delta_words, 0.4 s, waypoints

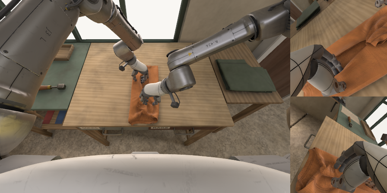R 25 553 293, 0 100 1, -96 0 26, 22, tips 15 31 134, 25 70 136, 6 70 135, -12 70 131. L -40 624 493, -18 98 0, -98 -18 1, 24, tips 15 -30 134, 25 -71 135, 6 -71 136, -12 -71 131. Base. Head 0 59. Camera 1446, 0 86 51, 100 0 0

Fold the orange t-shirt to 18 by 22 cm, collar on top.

R left 57 down 29 away 4 tipnear 2 ccw 9 tipright 7 open 1t500500500m500500500r500501500 L left 1 open 1t500501500i500499500r500500500 B500500500
